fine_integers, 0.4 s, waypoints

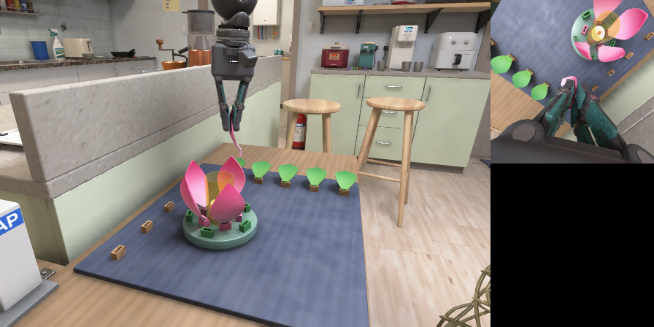R 760 -98 184, 4 1 -100, 96 27 4, 7. Base. Camera 652 509 331, 12 -92 -37, -99 -13 1
76033,-9831,18438,18868,24825,510,707,0,0,0

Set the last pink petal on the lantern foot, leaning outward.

73459,-5721,20938,7689,30435,399,814,-6,0,-3
